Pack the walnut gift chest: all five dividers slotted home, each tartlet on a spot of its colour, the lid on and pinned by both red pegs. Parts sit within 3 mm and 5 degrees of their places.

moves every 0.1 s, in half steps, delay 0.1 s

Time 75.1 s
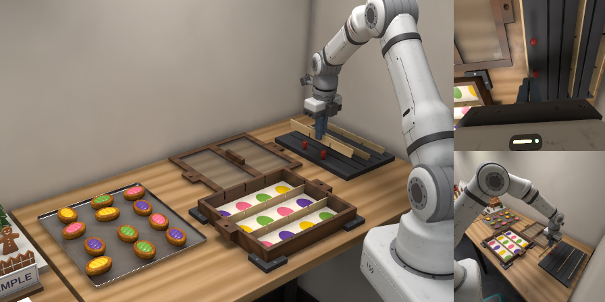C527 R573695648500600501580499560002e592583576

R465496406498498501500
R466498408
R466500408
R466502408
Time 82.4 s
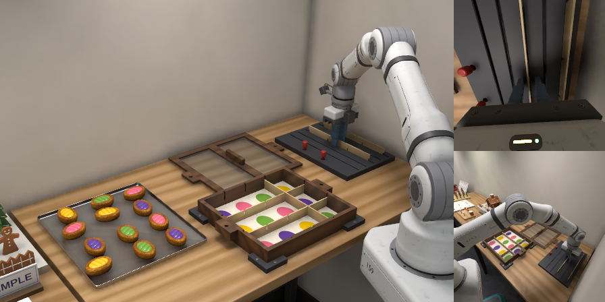C527 R594713676500600501580499560022e601607595

R500500500500502500478
hold
hold
hold
hold
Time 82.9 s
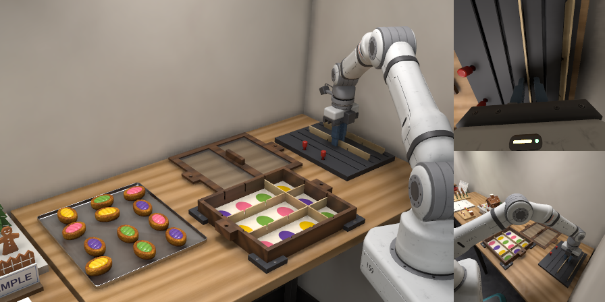C527 R594713676500600501580499560013e601607595

hold
hold
hold
R500498500
R500490500
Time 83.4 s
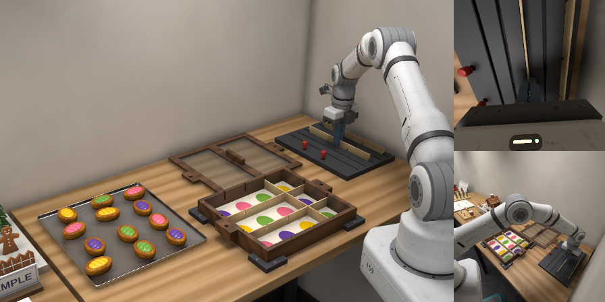C527 R594713676500600501580500560002e601608595

R500478500
R500468500
R500460500
R500454500
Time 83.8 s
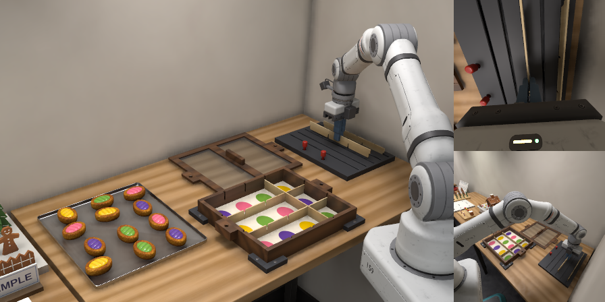C527 R594708676500600501580499560002e601605594

R498452494
R484458472
R468466445
R456474422
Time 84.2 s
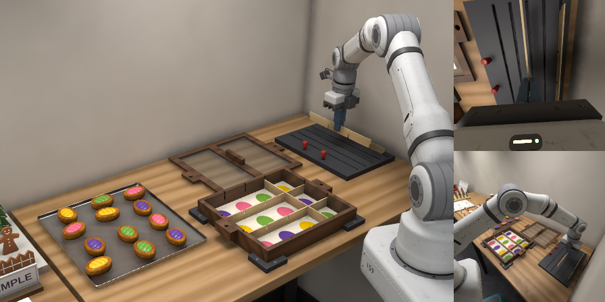C527 R591699672500600501580499560002e601599590

R450484412
R448490406498498501500
R447492404
R446494405
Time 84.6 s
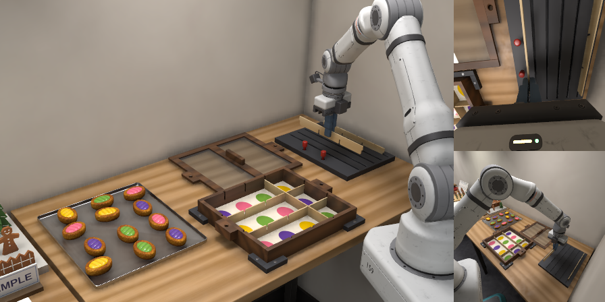C527 R580695653500600501580499560002e596585579

R446496407
R446498407
R448500406
R447500404
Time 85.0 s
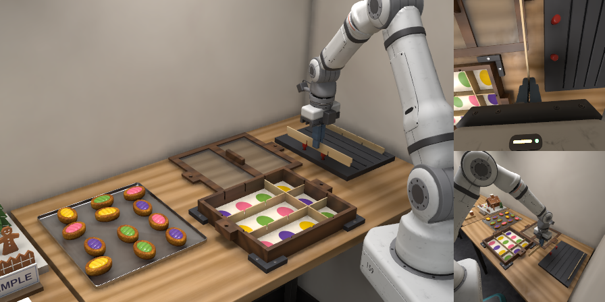C527 R568695632500600501580499560002e591575567

R446500405
R446502407
R446504407
R446504407
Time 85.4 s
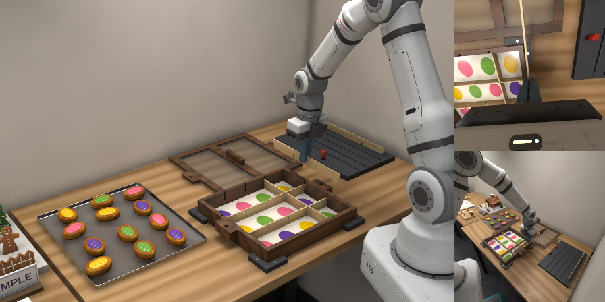C527 R557695611500600501580500560002e586568555

R448506406
R448508406
R447510408
R451512415500498500500
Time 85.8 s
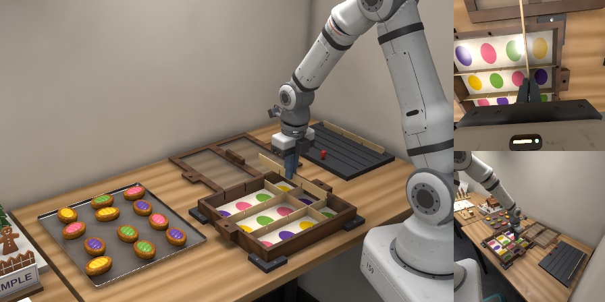C527 R545696591500600501580500560002e580565546

R460512427
R472512450
R484510472498500501500
R493506487
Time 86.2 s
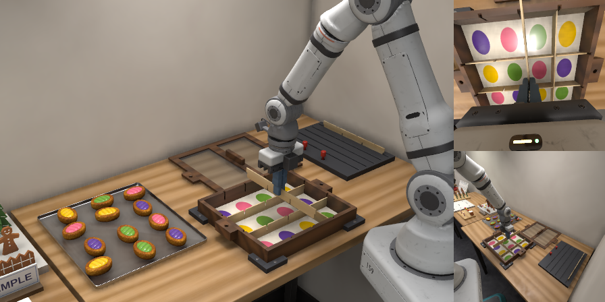C527 R537699577500600501579499561002e575564539

hold
hold
hold
hold
R499510503
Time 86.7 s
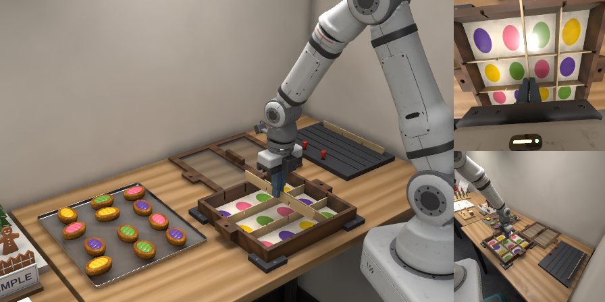C527 R536700576500600501579500561002e575564539

R497520503
R497522503
R499518503
R500516500
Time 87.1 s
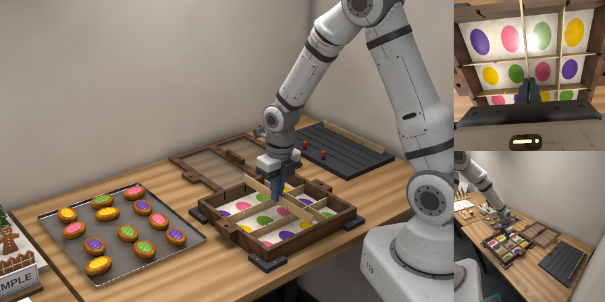C527 R536704577500600501579500561002e572566541

R502520499
R500524500
R500524500
R500524500
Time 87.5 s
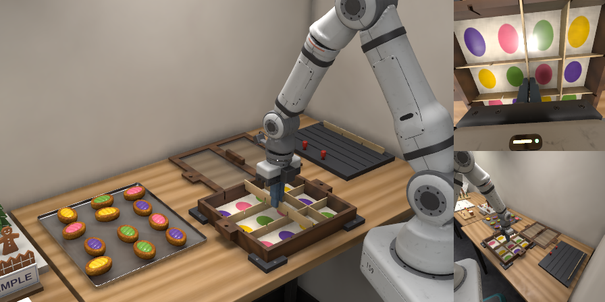C527 R536708577500600501579500561002e570568544

R500522500
R500520500
R500516500
R500508500
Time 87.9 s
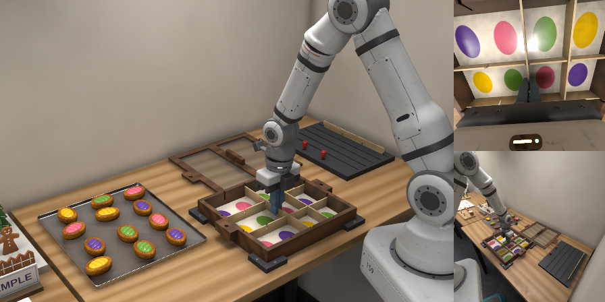C527 R536713577500600501579500561002e567571546

hold
hold
R500502500500500500520
hold
hold
